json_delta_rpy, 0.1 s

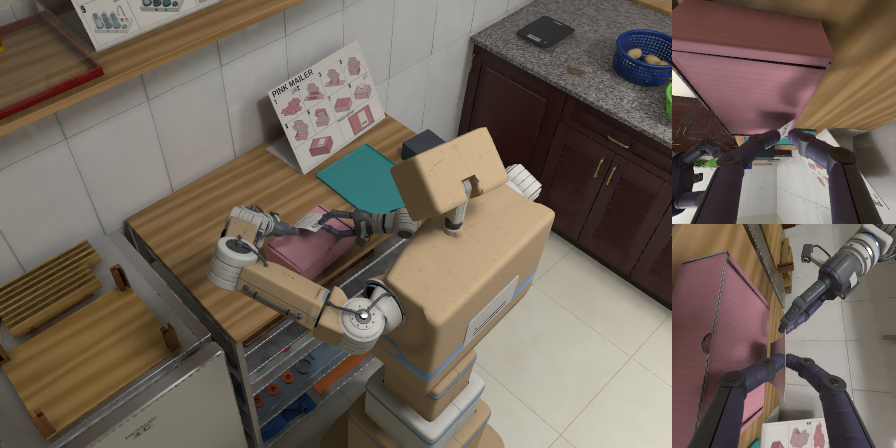R 430 -9 146, 81 54 -23, 27 1 96, 0, tips 0 -5 145, 0 6 146. L 500 60 132, 15 -67 -73, 98 22 0, 8, tips 0 13 146, 0 -12 147. Base. Camera -438 813 1484, 47 -47 -75, -71 -71 0

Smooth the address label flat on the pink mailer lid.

{"right": {"position": {"x": -0.6, "y": 0.5, "z": -4.1}, "rotation": {"roll": 0.0, "pitch": 1.2, "yaw": 0.0}}, "left": {"position": {"x": -1.3, "y": -10.3, "z": -2.1}}}
